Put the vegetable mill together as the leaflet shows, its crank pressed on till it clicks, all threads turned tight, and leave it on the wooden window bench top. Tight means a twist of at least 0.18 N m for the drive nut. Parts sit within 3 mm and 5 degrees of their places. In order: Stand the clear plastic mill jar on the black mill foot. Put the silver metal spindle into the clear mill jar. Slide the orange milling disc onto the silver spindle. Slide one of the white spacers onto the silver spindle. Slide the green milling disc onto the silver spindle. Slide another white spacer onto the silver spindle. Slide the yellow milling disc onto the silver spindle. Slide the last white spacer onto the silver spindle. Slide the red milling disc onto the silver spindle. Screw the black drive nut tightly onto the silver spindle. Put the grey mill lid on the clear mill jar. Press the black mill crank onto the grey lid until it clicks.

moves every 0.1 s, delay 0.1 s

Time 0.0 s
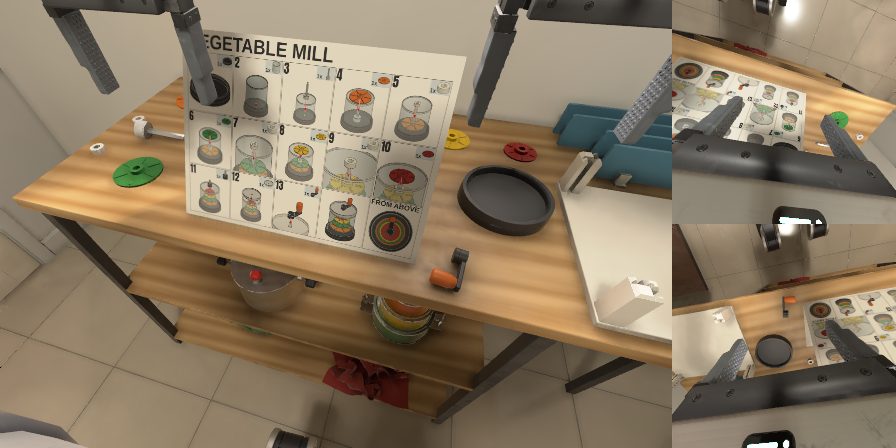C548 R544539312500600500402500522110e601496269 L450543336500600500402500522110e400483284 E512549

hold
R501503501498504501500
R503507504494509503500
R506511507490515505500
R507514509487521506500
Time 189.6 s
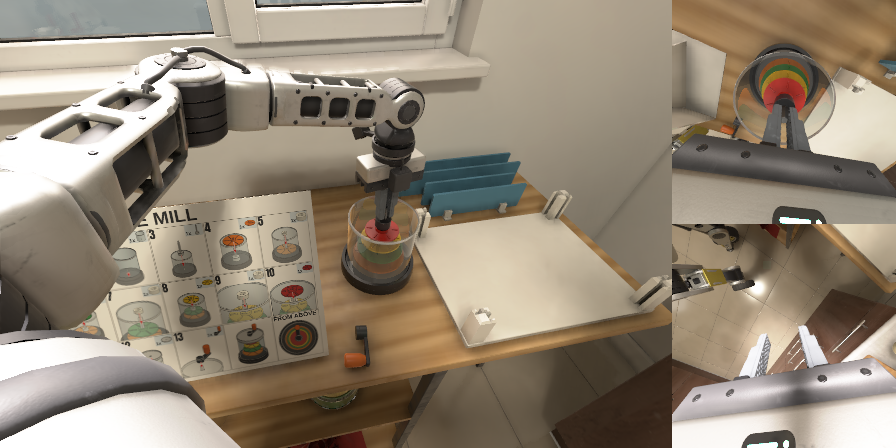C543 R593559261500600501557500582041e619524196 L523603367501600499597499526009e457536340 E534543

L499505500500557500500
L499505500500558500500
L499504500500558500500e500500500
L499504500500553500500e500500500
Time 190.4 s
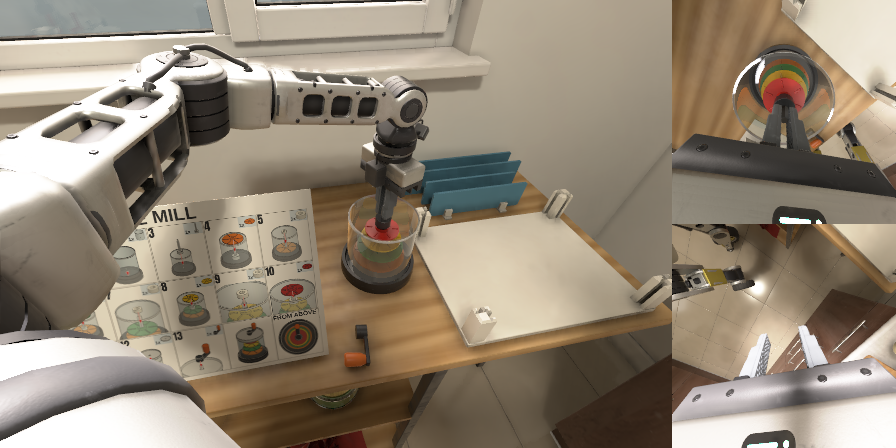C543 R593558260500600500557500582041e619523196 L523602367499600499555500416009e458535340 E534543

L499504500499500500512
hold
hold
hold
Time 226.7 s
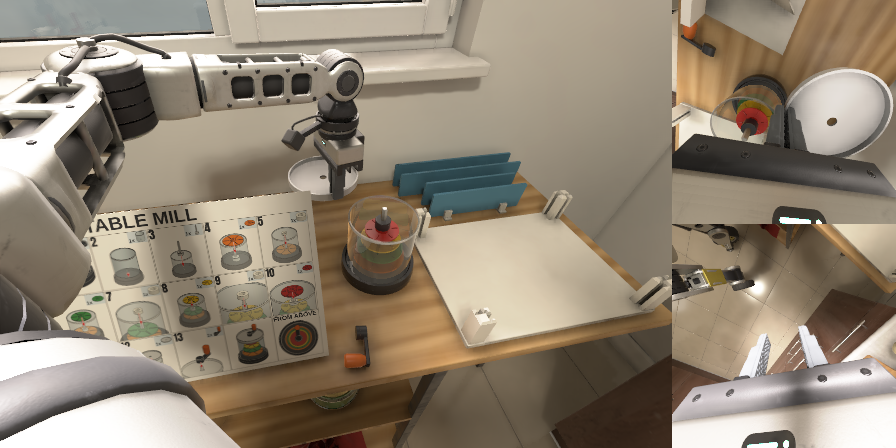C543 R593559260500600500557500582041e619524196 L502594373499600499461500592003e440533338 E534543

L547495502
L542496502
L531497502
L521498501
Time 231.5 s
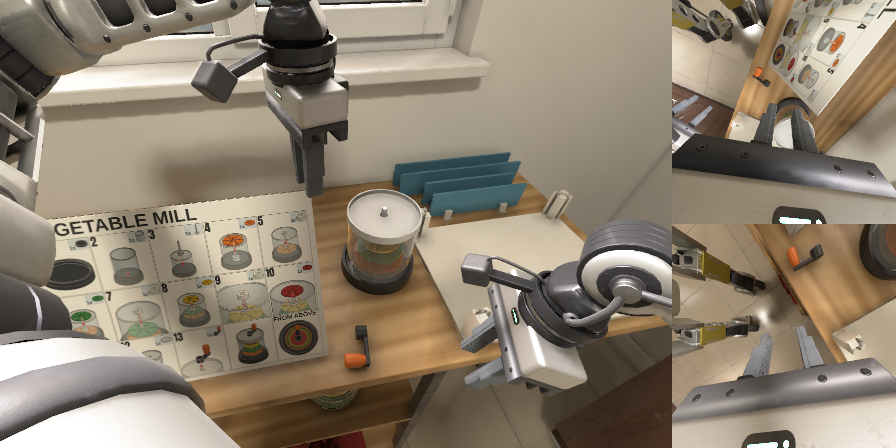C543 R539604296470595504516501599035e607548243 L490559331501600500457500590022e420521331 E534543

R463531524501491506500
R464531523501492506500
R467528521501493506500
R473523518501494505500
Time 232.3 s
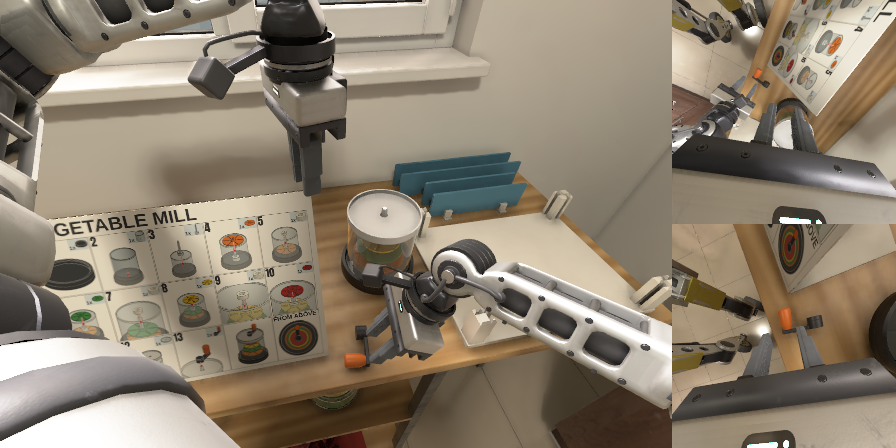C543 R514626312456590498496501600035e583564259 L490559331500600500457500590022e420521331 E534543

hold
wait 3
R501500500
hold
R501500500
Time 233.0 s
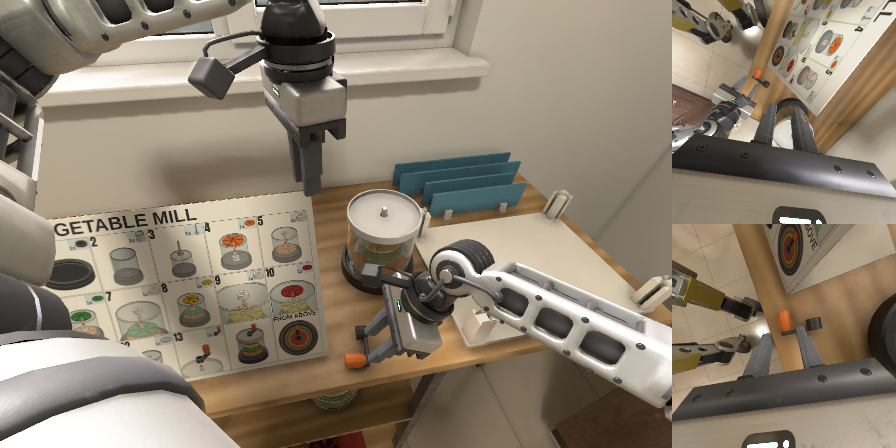C543 R513626312456590498495500600035e583564259 L490559331500600500457500590022e420521331 E534543

hold
hold
R496506500
R493513500
R490519499
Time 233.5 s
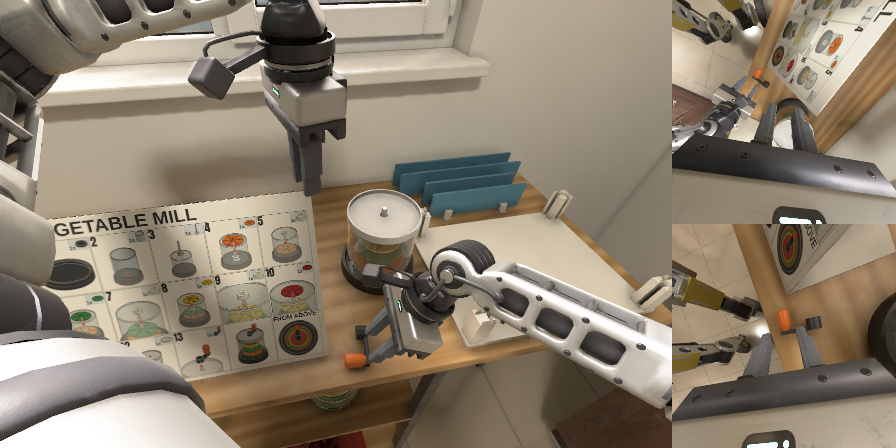C543 R514626312456590498496500600035e583564259 L490559331500600500457500590022e420521331 E534543

R489522498
R489521499
R491519499500501500500
R493515500
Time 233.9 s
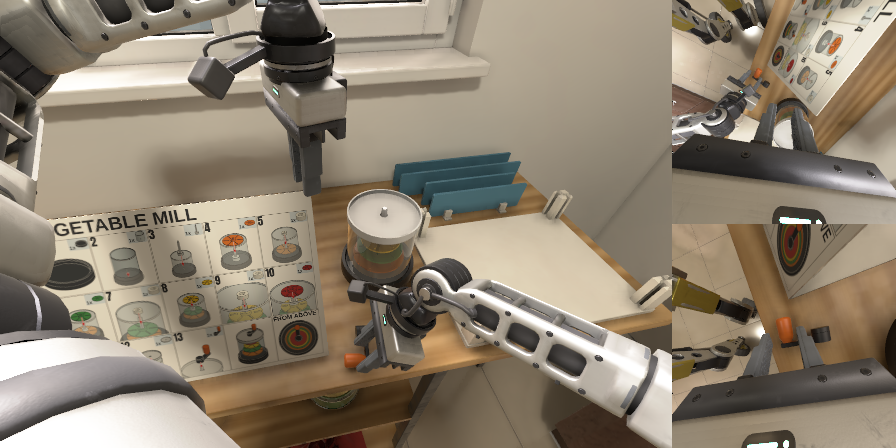C543 R509635312456590498495500600035e578568259 L490559331500600500457500590022e420521331 E534543

R496510500
R497505500
R498502500
hold
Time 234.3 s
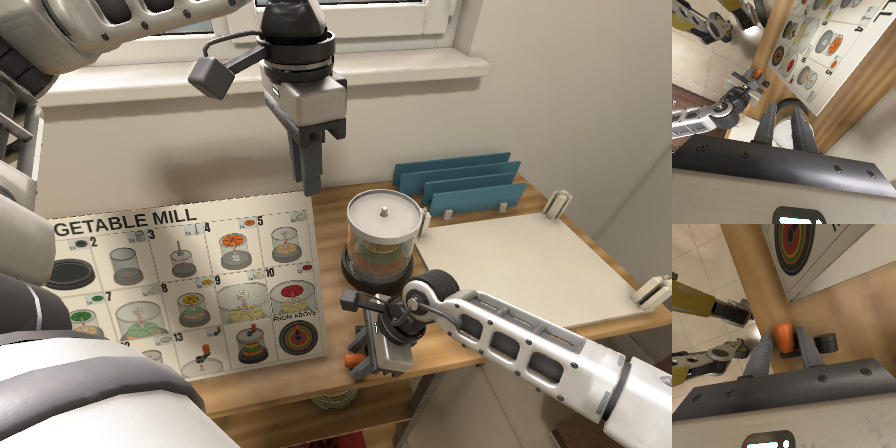C543 R506640312456590498496500600035e575571259 L490559331500600500457500590022e420521331 E534543

R500500500
R500500500500500500465
hold
hold
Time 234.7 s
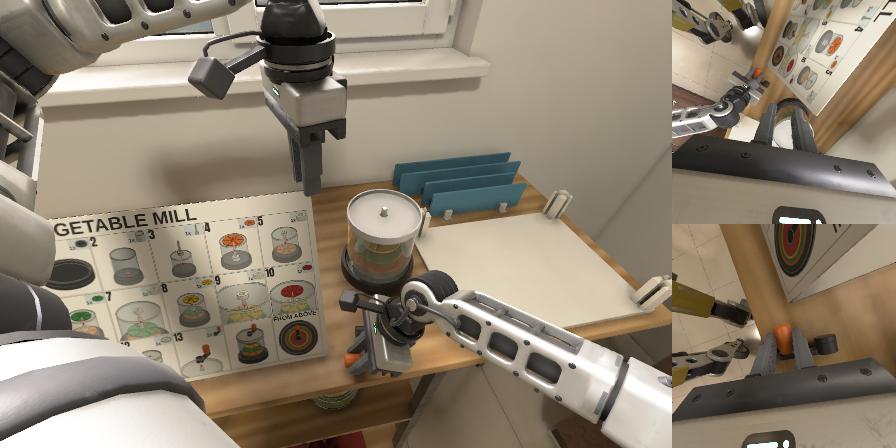C543 R506641312456590498496500600022e575571259 L490559331500600500457500590022e420521331 E534543

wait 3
R504493500 L504497500501507500520
R508485500 L508494501502514500500
R511476501 L513491501503521501500
R513470501500500502500 L515489501504527501500
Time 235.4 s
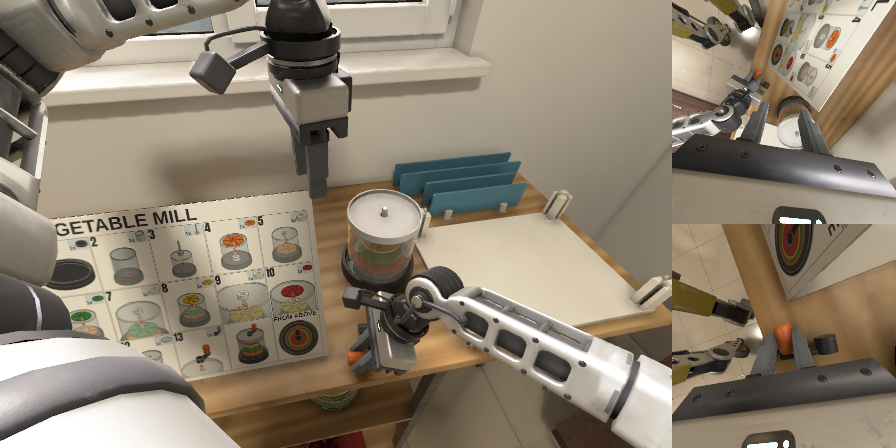C543 R508637312456590498496500600022e577569259 L492557331500600501466499594042e422520331 E534543

R512463502499499506500 L517487502505530500500e517491505
R511457503499498511500 L519486502505532500500e515489504
R509451503498498516500 L519486502505533500500
R508448504497497521500 L519486502505533499500
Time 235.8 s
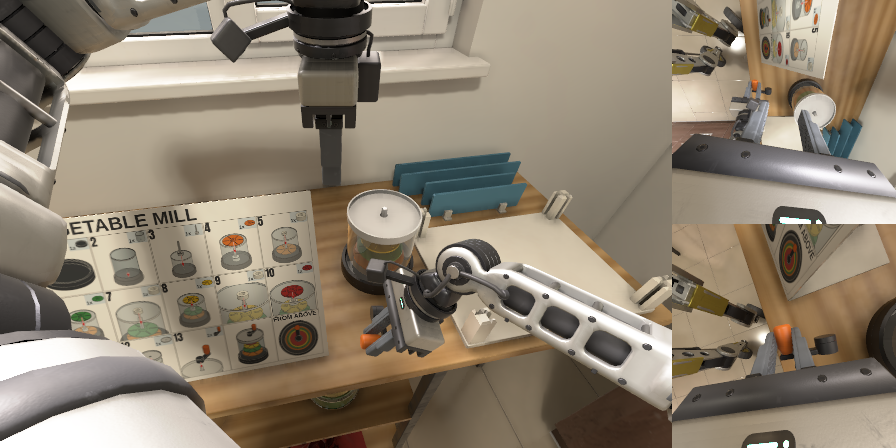C543 R512624312451587497495500600022e585564257 L498553332501600507503493600042e429516334 E534543

R506445505497497524500 L519486502505533498500
R505443505497497525500 L520486501504532498500
R506442505497497525500 L520486500504532498500
R507442505496497525500 L520486501504533497500
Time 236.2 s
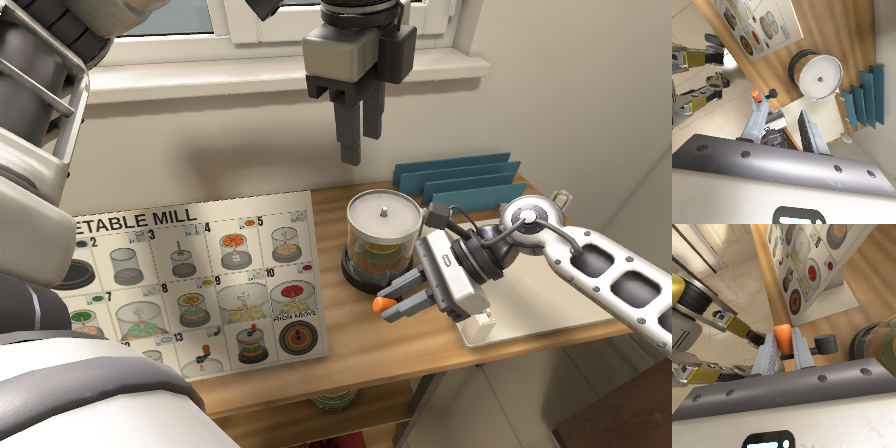C543 R516598314423563492490502600022e590563254 L508546332509599513555485582042e435515335 E534543

R507442505496497525500 L520487501503533496500
R507442505496497525500 L520487500503532496500e508497501
R508441505495497525500 L519487500503530496500
R509442505495496525500 L516488500502527496500
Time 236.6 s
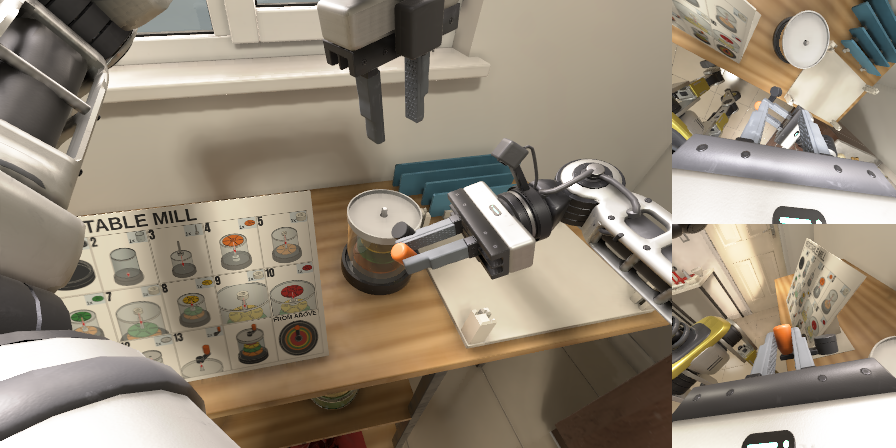C543 R519572316406530485485502599022e589563255 L516540332520598510586478545042e440514336 E534543

R509446505496497523500 L512491499501521497500
R508451505496498521500 L508494499501514498500
R506462503497498516500 L504497500501507499500
R504475502498498511500
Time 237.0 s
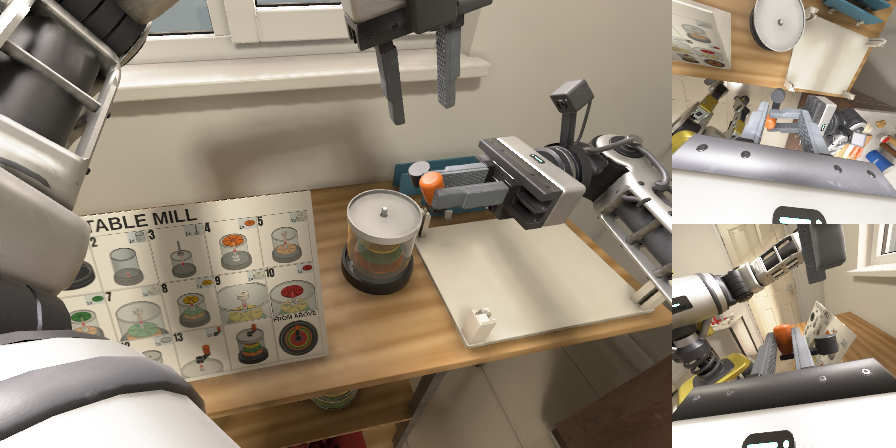C543 R523548319402495480480502598022e585562259 L522536332526596505595473515042e443514337 E534543

R502488502 L500500500
hold
R500500500
hold
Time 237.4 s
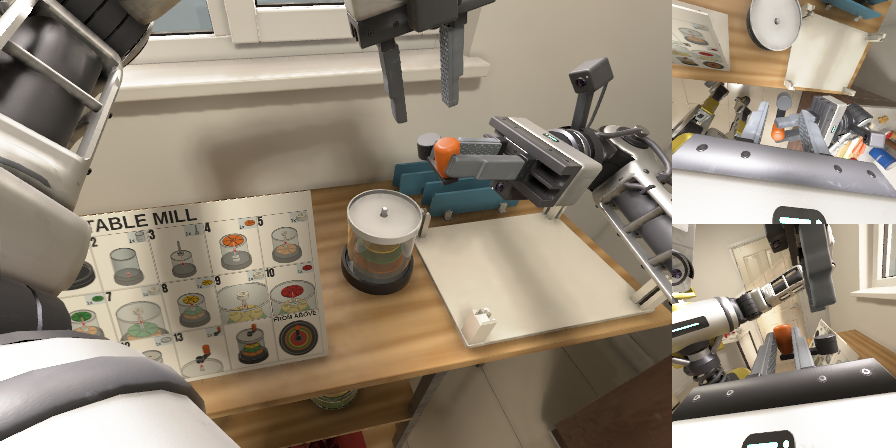C543 R525541319403485478478502598022e583562260 L522536332527596505595473513042e443514337 E534543

hold
hold
hold
R499501500500500501500
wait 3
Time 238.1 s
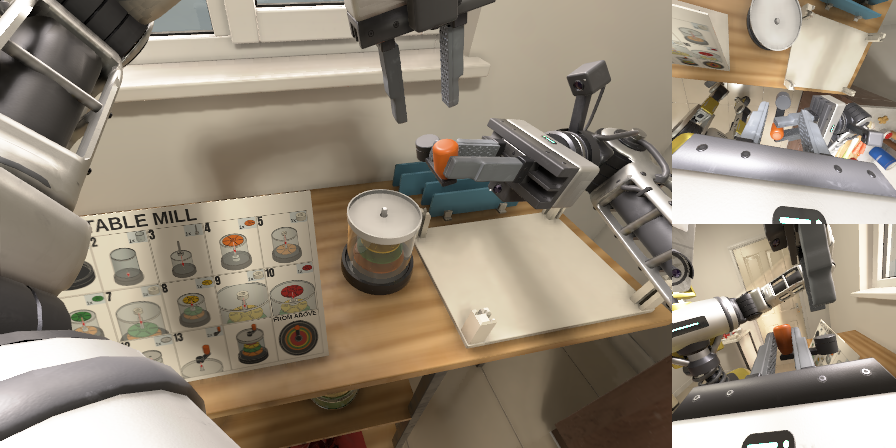C543 R524542319404485479478502598022e583562260 L522535332527596505595473513042e443514337 E534543

L501505500
L502510501499500501500
L504515501
L505518501499500501500
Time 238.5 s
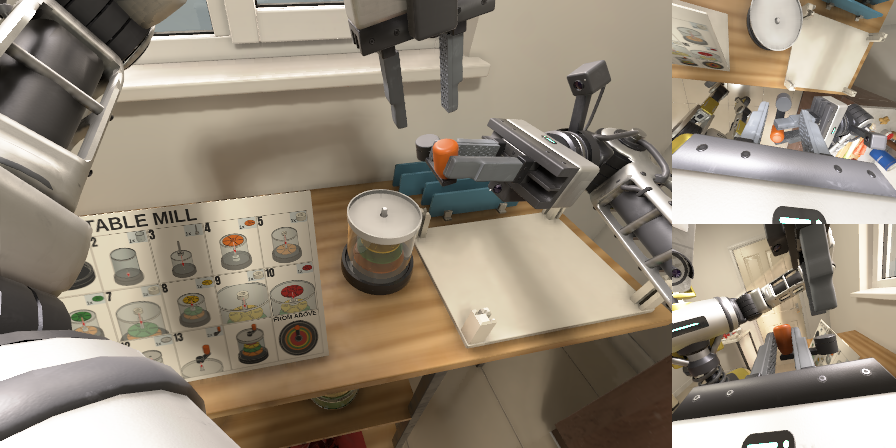C543 R524542319404485479478502598022e583562260 L523537332527596505595473514042e443515337 E534543

L504518501
L504516501
L503513501
L502509500
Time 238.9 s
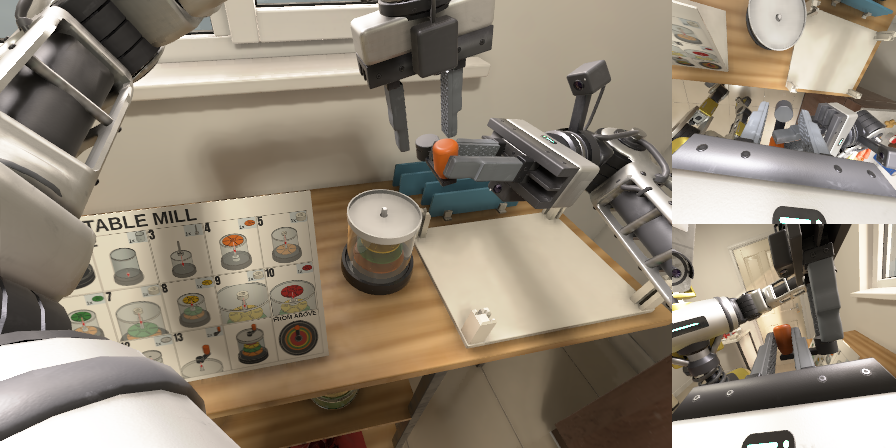C543 R524542319404485478478502598022e583562260 L525545333525597504596474514042e444518338 E534543

L501505500
L501502500
hold
L500500500500500501460
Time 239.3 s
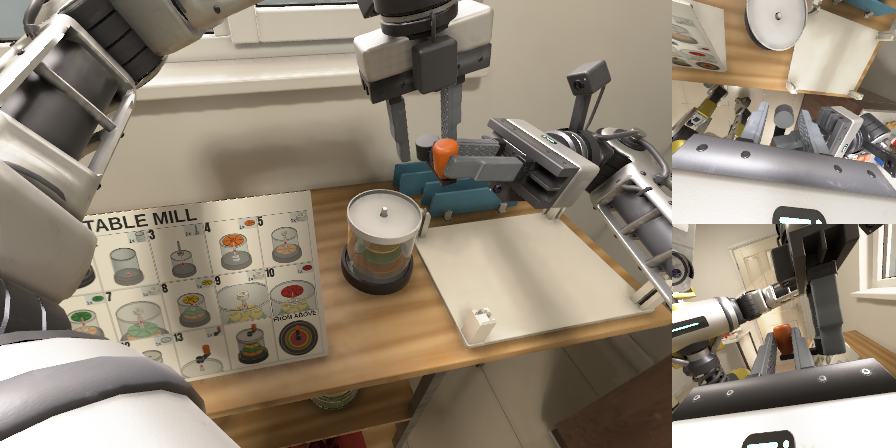C543 R524542319404485478478502598022e583562260 L525548333525597504596474514042e444520338 E534543

L500500500500500501460
L500500500500500500469
hold
L500500500
hold
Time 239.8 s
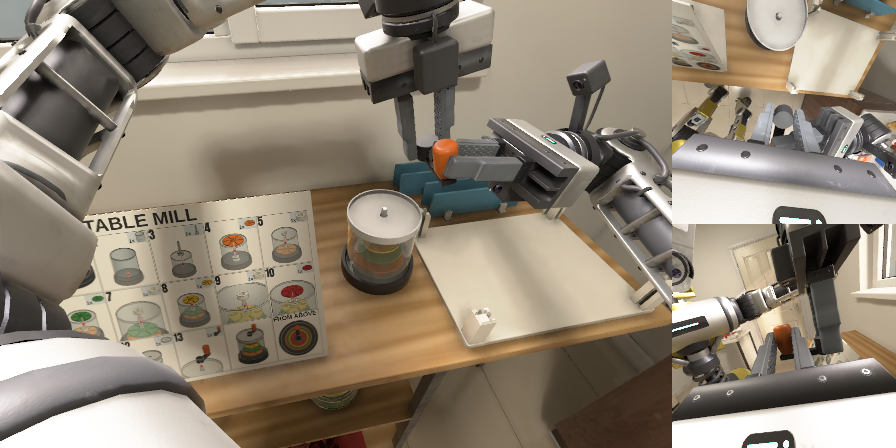C543 R524542319404485478478502598022e582562260 L525548333525597504596475514027e444520338 E534543

hold
R500500500500500500510
hold
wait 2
R505500500
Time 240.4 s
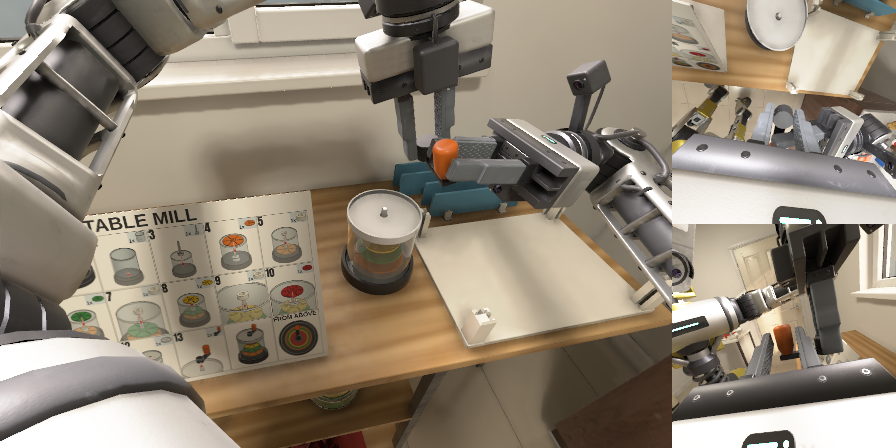C543 R524542319404485478478502598032e583562260 L525548333525597504596475514027e444520338 E534543

R513502502
R522504502500500498500
R528506498501499494500
R532508490503498489500 L500502501500499500500
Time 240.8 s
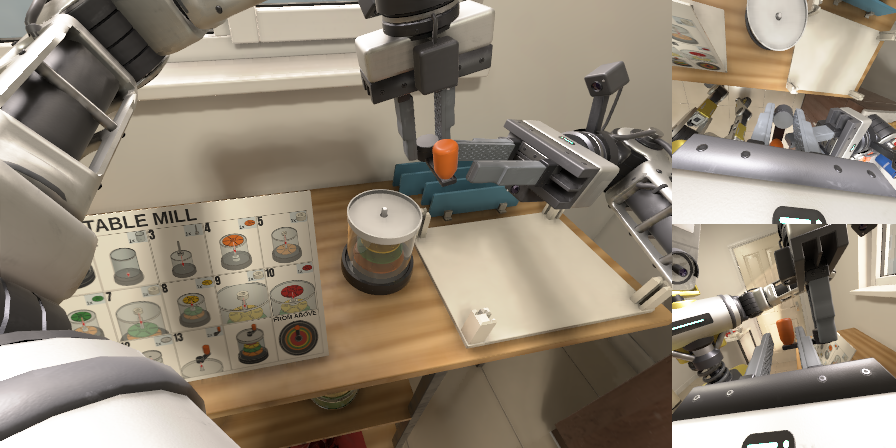C543 R531543320403487478478502597032e584561260 L525548333525597504596475514027e444520338 E534543

R534509480505498483500 L500505503499498501500
R534511471507497477500 L500512507499497502500e500501500
R534512464508496472500e537479473 L501520512499495503500
R535512461508495470500 L501528518499492504500
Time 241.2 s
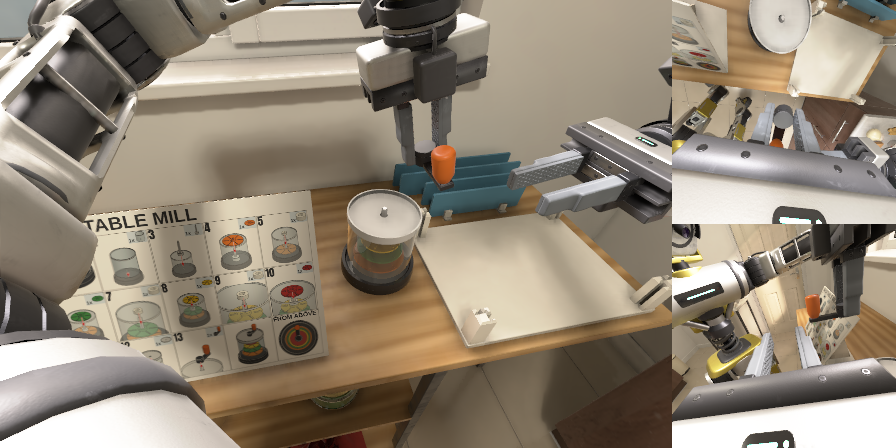C543 R546547310405517475475501597032e594555255 L525552335523597504596477518027e444520338 E534543

R536512460509495470500 L501535523498490505500
R536512460510495470500e531471465 L501540526498489506500
R536511461511495469500e530460461 L501541526498489507500
R537509461511495470500e526458456 L501541525498489507500
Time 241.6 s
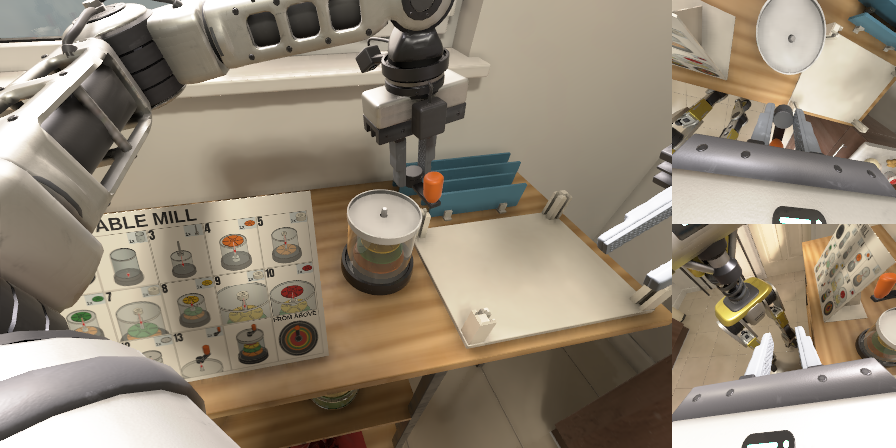C543 R561553292425561475469501595032e609544240 L526568345514599503593486533027e447525339 E534543

R538509461511495471500e519467457 L501542526498489506500
R539509462511496471500e514472455 L501539525498489505500
R539508463512496471500e511480451 L501534522498490505500
R537506465512495473500e507489455 L501527517499492504500
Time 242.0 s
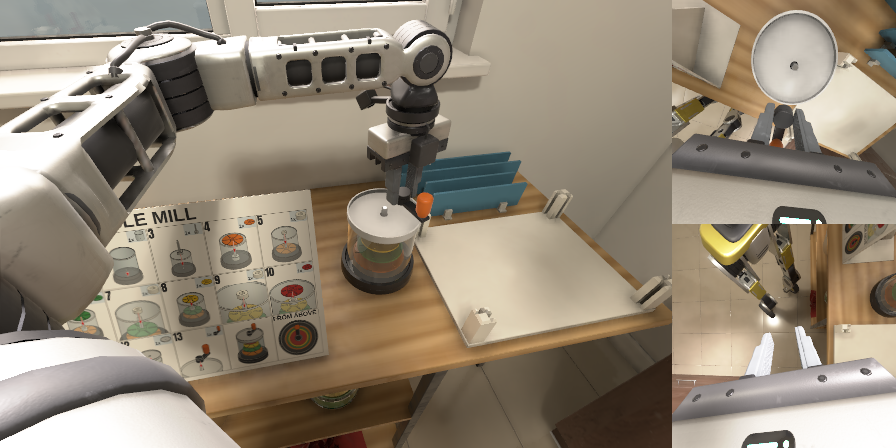C543 R578556275461591484463500593032e618529220 L527585356504600501588496548027e453532340 E534543

R534505468511495475500e504496457 L500521512500495503500
R528503474509496479500e501497464 L500512508500497502500
R519502481506498485500 L500505503
R511502489504499491500
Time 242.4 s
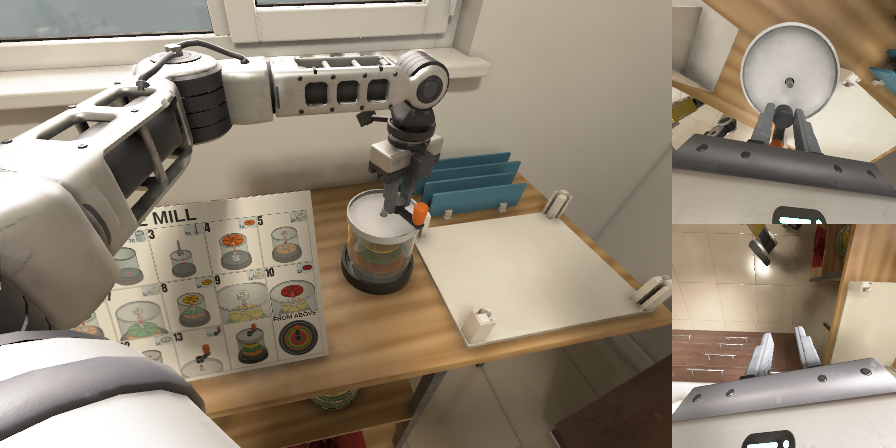C543 R591558262495600498457500590032e620526201 L527593361500600500584500554027e458535340 E534543

R505501496
hold
hold
hold
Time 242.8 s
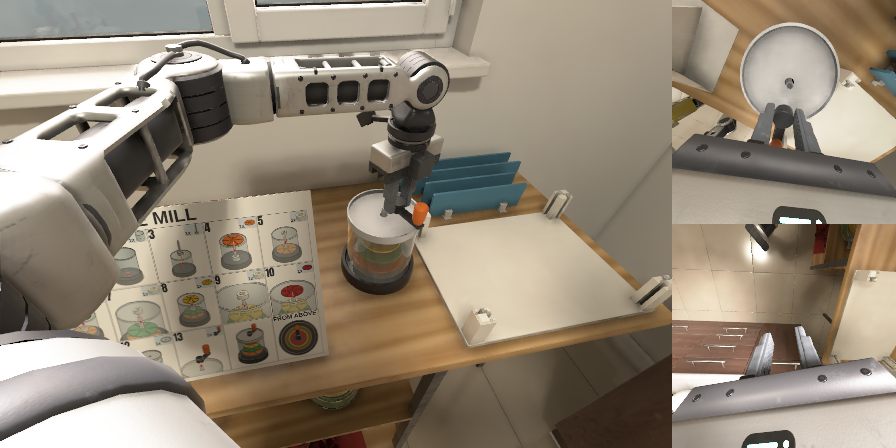C543 R593559260500600500457500590032e619526196 L527593361500600500584500554027e458535340 E534543

hold
L496501506499499500500
L492502512498499499500
L490506515497500498500
L491509515497500499500
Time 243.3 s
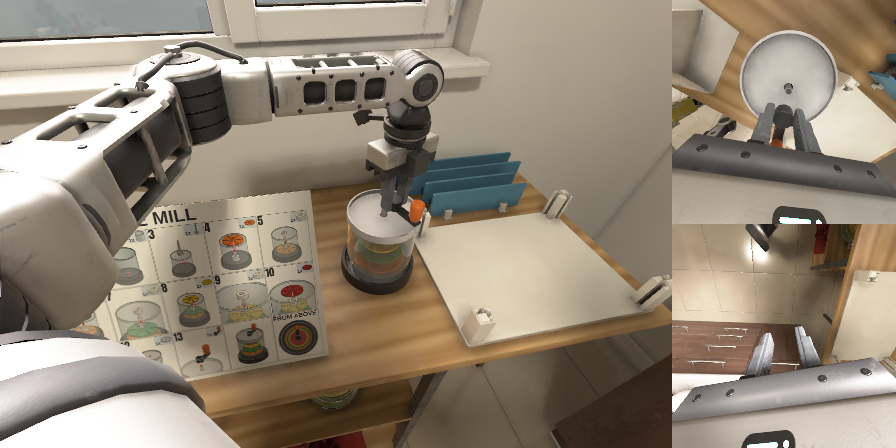C543 R593559260500600500457500590032e619526197 L526593363500600499584501555027e457535340 E534543

L494512510
L497512505
L499509502500500499500
L499506500
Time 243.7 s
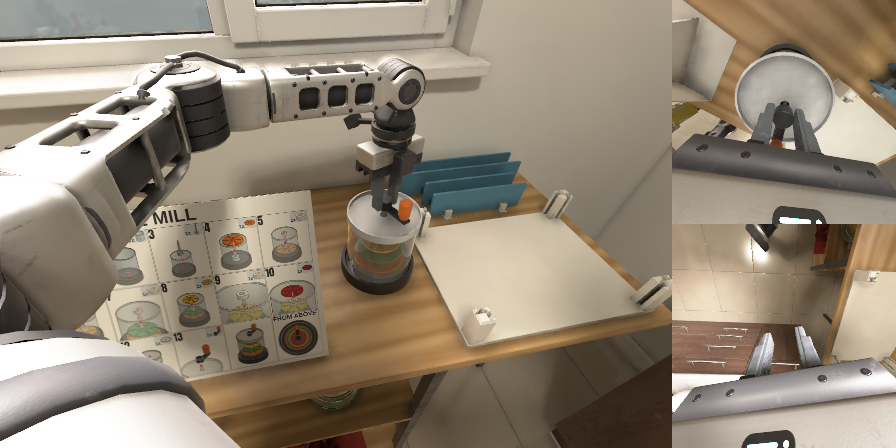C543 R593559260500600500457500590032e619526197 L522598368501600496584501555027e457538340 E534543

L500503500
L500502500
hold
hold
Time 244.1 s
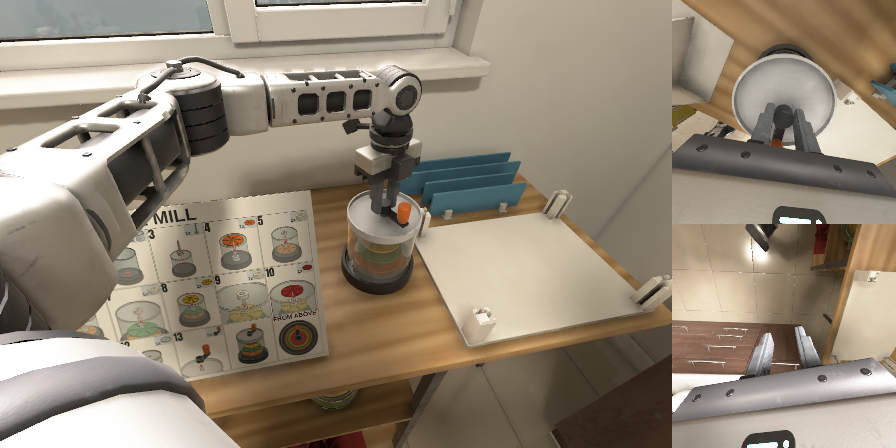C543 R593559260500600500457500590032e619526197 L522599368502600496584501555027e456539339 E534543

hold
L500503500
L500506500
L500507500
L500508499
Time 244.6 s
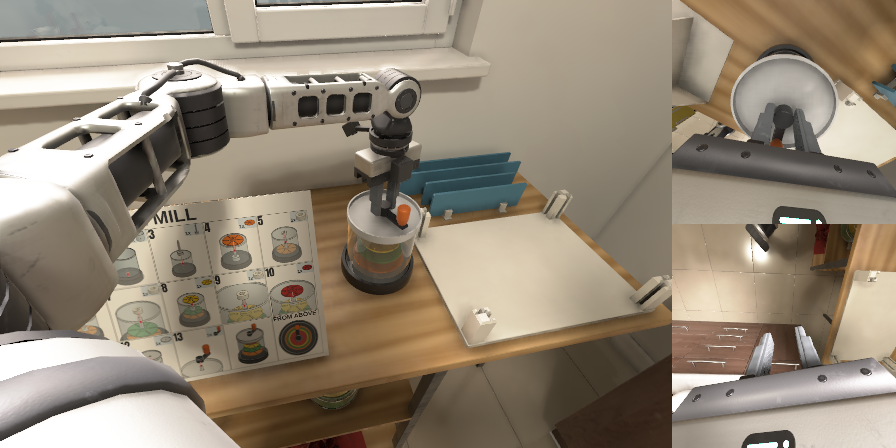C543 R593559260500600500457500590032e619526197 L522601368502600496584501555027e456539339 E534543

L500511500
L499513500
L499515500
L499517500
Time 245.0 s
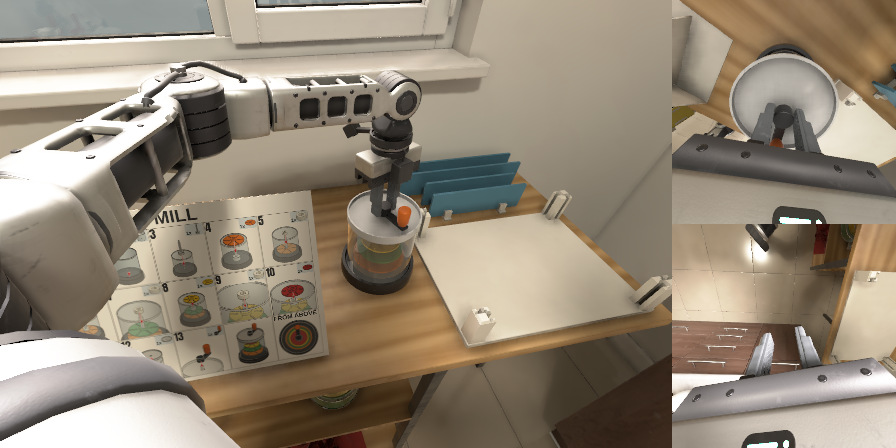C543 R593559261500600500457500590032e620526197 L523601369502600496584500555027e457540340 E534543

hold
hold
hold
L498512500
L498508500e499498500
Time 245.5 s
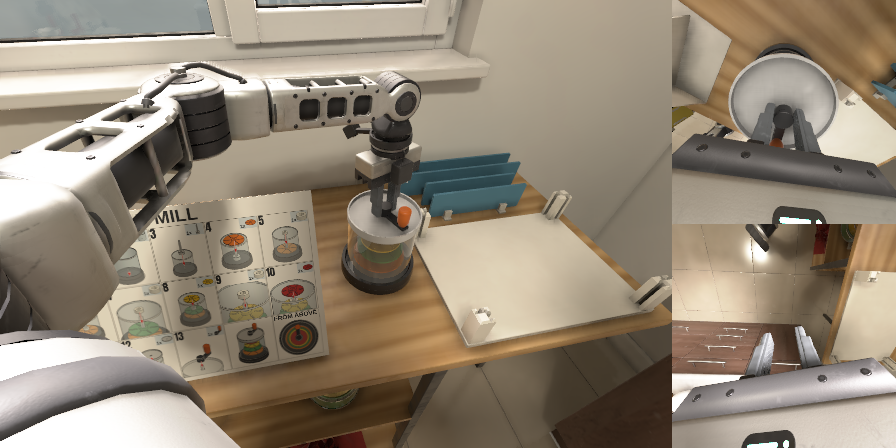C543 R593559261500600500457500590032e620526197 L523601369503600496584500555027e457540340 E534543

L499502500
L499496500
L499492500
R500499500 L499490500
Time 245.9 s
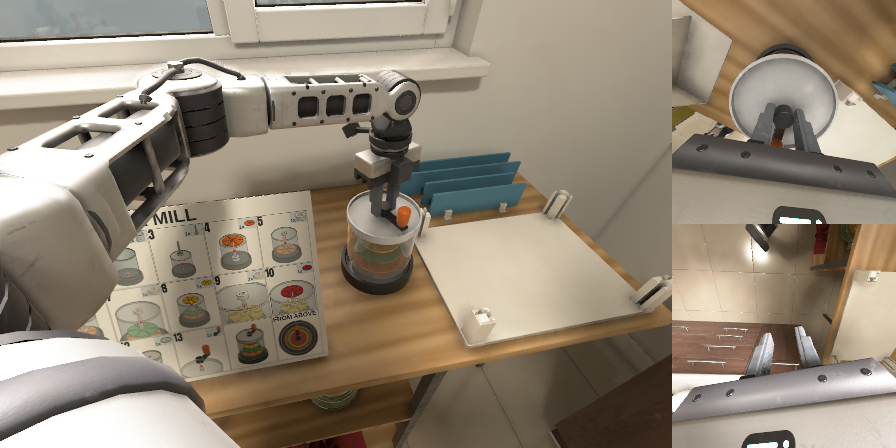C543 R593559260500600500457500590032e619526196 L522601368502600496584500555027e456539339 E534543

L499493499
L500497499500500501500
hold
hold
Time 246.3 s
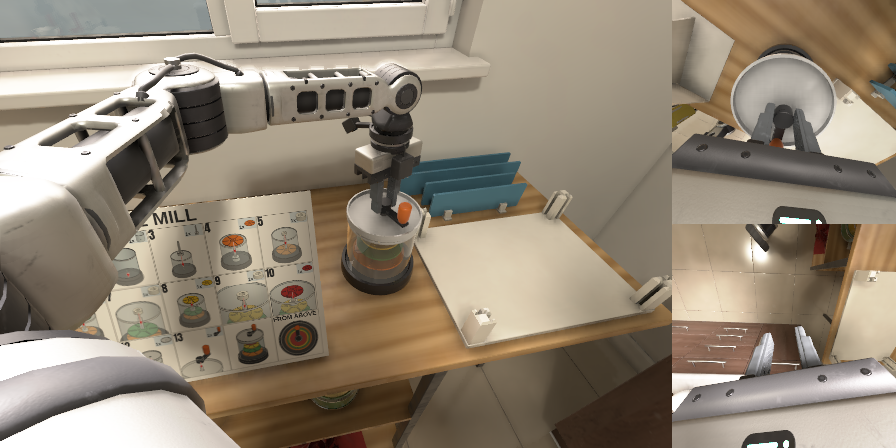C543 R593559261500600500457500590032e619526197 L522599368502600496584500555027e456538339 E534543

hold
hold
hold
L499498500
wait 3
L500500499
L500502499
L500505499
L500506500
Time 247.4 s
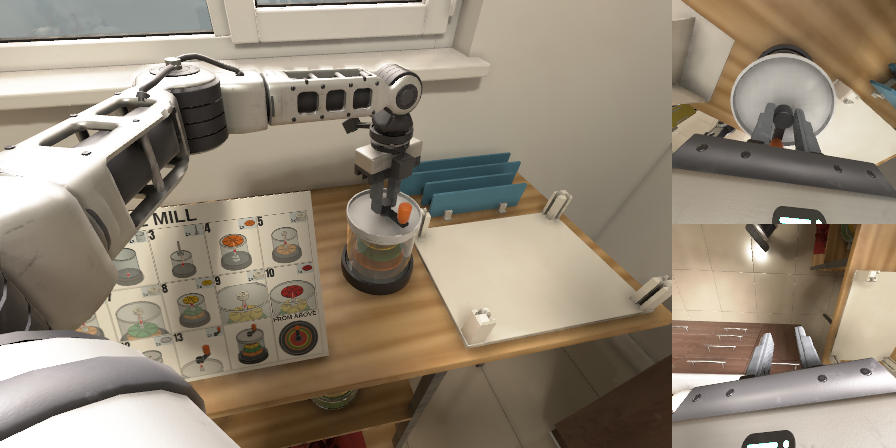C543 R593559261500600500457500590032e619526197 L522599368502600496584500555027e456538339 E534543

L500505500
L499503500
hold
hold
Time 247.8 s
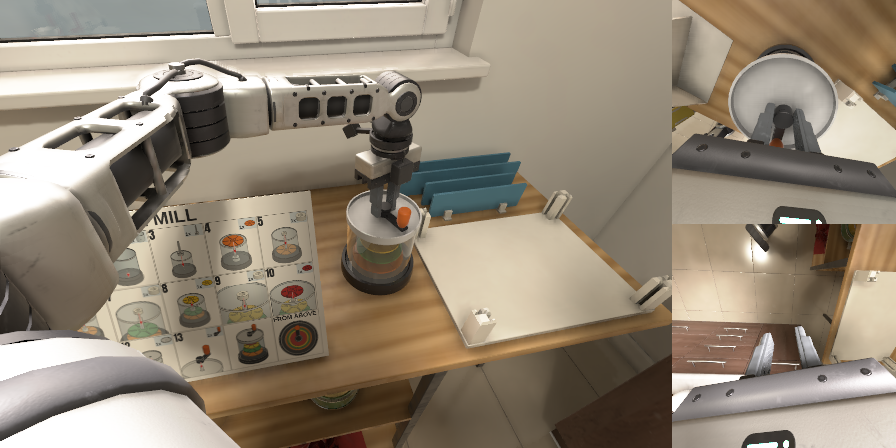C543 R593559261500600500457500590032e619526197 L522601368502600496584501555027e456539339 E534543

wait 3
L500502500
hold
hold
L499502500500500500515
hold
hold
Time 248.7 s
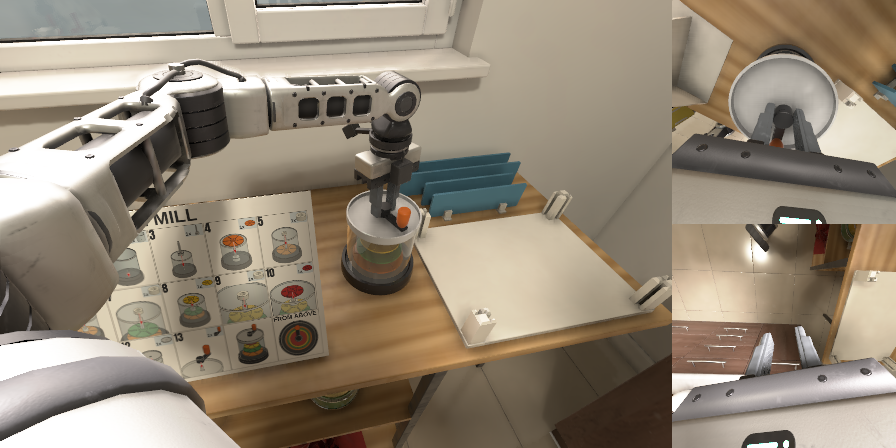C543 R593559261500600500457500590032e619526197 L522601368502600496584500555027e456539340 E534543

L501500500
L501495500
L500488500
L499480499
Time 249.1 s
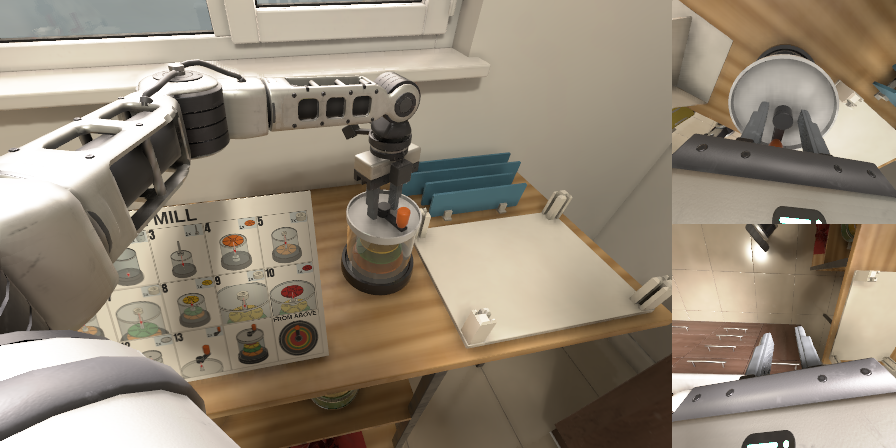C543 R593559261500600500457500590032e619526197 L522601368502600496584501555042e456539339 E534543

L498474496
L494472491
L489473484
L484476476
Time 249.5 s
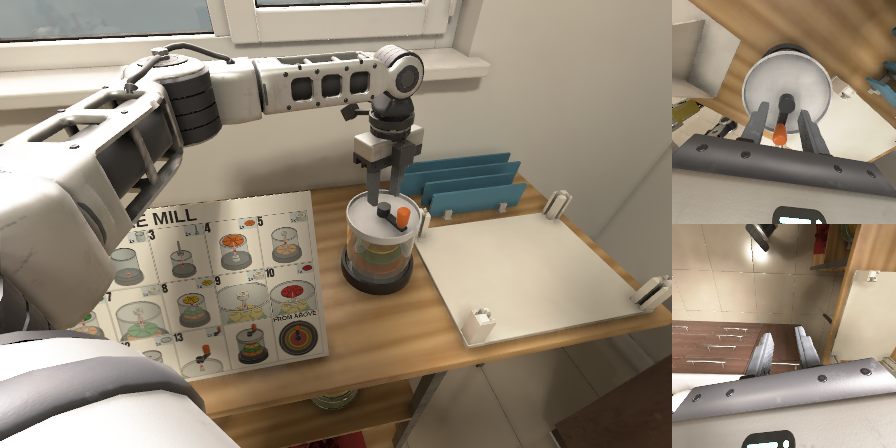C543 R593559261500600500457500590032e619526197 L521592367502600496584500555042e453535340 E534543

Re500500500 L480480469e472489498
L479485467
L480488469
L483490474
